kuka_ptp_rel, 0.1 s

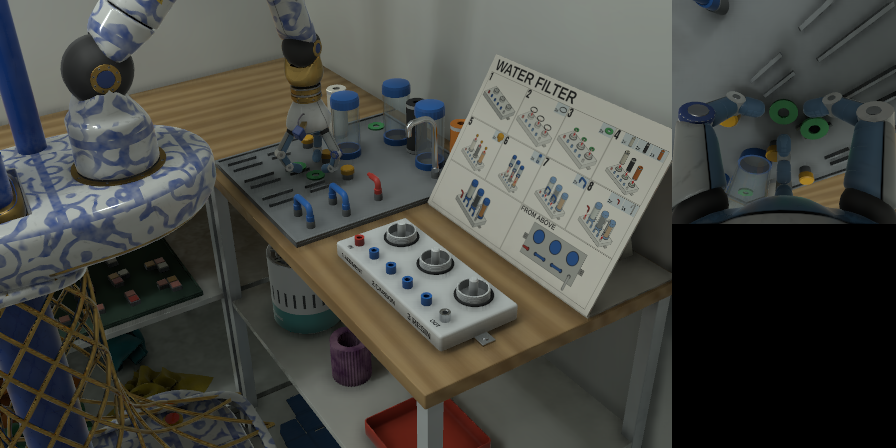R joints -1 42 11 119 -27 22 -79, 445 59 30, 0 -4 -100, -40 91 -4, 47, tips 0 -31 133, 27 16 133, -27 16 132. Torso joints 583. Base. Camera -135 -1278 782, 36 77 -52, 89 -45 -6

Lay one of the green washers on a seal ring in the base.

PTP_REL {A1 0.56, A2 0.50, A3 0.25, A4 0.25, A5 -0.41, A6 -1.07, A7 -0.80}
GRIP(47.1)
